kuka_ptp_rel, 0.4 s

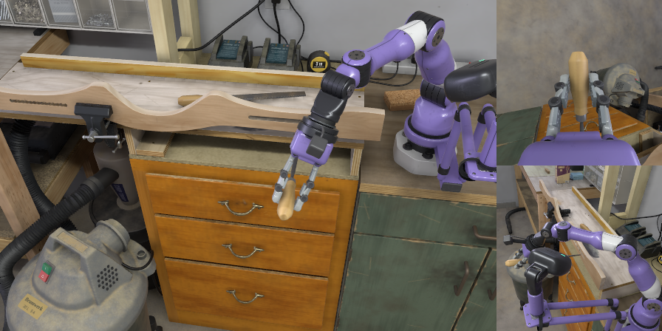R joints -52 31 66 -6 47 145, 302 414 116, 31 50 -81, 94 -6 33, 26. Camera 252 1018 734, 14 -73 -67, -99 -17 -3

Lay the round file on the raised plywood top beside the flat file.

PTP_REL {A1 1.49, A2 -2.42, A3 -2.92, A4 3.11, A5 5.99, A6 0.09}
GRIP(0.1)
